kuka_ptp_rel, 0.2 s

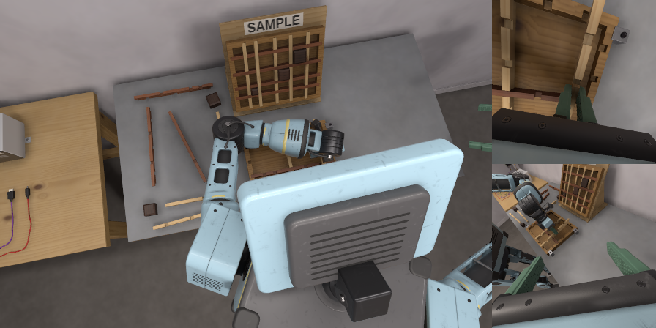R joints 78 46 -30 69 -69 102 -57, 531 -314 350, 5 82 -58, 100 -9 -3, 110. L joints 75 21 -82 104 -122 89 110, 417 30 65, 17 -6 -98, 48 -87 13, 11. Torso joints 508. Base. Camera 59 201 1113, 21 7 -98, 32 -95 0

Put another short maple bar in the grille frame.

R: PTP_REL {A1 0.02, A2 -0.02, A3 -0.01, A4 0.04, A5 -0.02, A6 -0.02, A7 0.05}
L: PTP_REL {A1 -0.41, A2 -0.19, A3 -0.07, A4 -0.89, A5 0.03, A6 -0.58, A7 -0.45}
L: GRIP(0.0)
